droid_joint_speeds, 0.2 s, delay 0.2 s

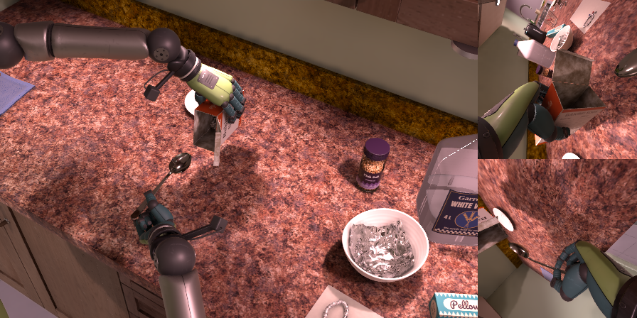R joints 50 30 -57 118 73 -49 159, 451 108 147, 6 98 19, 17 18 -97, 0, tips 18 38 106, 20 52 108, 6 45 62, -10 43 56, -22 42 51. L joints 110 41 -110 78 109 -46 -34, 694 207 180, 29 15 -94, -51 86 -2, 51, tips 15 -7 124, 20 -73 125, 4 -73 125, -13 -73 121, -27 -75 109. Camera 199 -604 1023, 39 57 -72, 84 -55 1

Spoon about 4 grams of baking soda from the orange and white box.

[0.00, -0.01, 0.00, 0.00, -0.03, 0.00, 0.03, 1.00, 0.000, 0.000, 0.000, 0.000, 0.000, 0.000, 0.000, 0.000, 0.000, 0.000, 0.000, 0.000, 0.000, 0.000, 0.000, 0.00, 0.00, 0.00, 0.00, 0.00, 0.00, 0.00, 0.63, 0.000, 0.000, 0.000, 0.000, 0.000, 0.000, 0.000, 0.000, 0.000, 0.000, 0.000, 0.000, 0.000, 0.000, 0.000]
